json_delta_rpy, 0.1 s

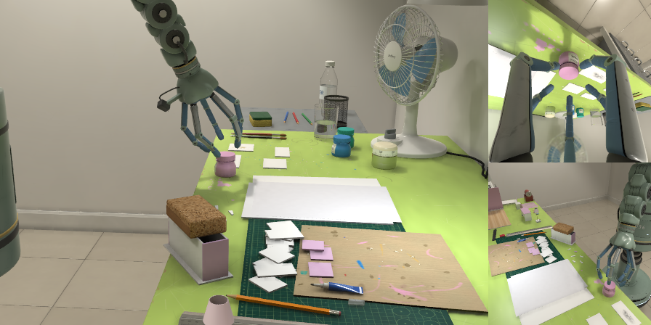R 612 -131 81, 45 -10 -89, 83 42 37, 71, tips 0 -42 191, 40 -13 191, 25 34 192, -24 33 191, -40 -13 191. Camera -274 -1178 455, 64 71 -29, 74 -67 2

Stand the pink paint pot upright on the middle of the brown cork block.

{"arm": {"position": {"x": 0.2, "y": -0.9, "z": -1.7}}}
